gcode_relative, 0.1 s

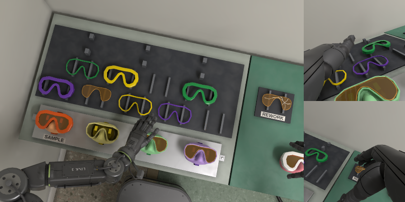R 483 -318 293, -1 46 -89, 100 3 0, 81, tips 12 -9 104, 18 87 105, 3 88 106, -10 88 102, -23 85 88. L 463 105 101, 22 -50 -84, -97 1 -26, 24, tips 51 -85 63, 21 -117 86, 3 -126 89, -14 -116 88, -34 -95 79. Base. Camera 446 114 1146, 14 2 -99, 21 -98 1

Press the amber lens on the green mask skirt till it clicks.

T2 G91 G1 X0.0 Y0.0 Z0.0 A0.0 B0.0 C0.0 S7.0
T2 M100 (thumb) -0.8 10.1 5.8
T2 M100 (index) -5.0 22.6 11.6
T2 M100 (middle) 0.2 30.5 11.5
T2 M100 (ring) 0.1 16.6 11.3
T2 M100 (little) 0.2 4.7 4.5
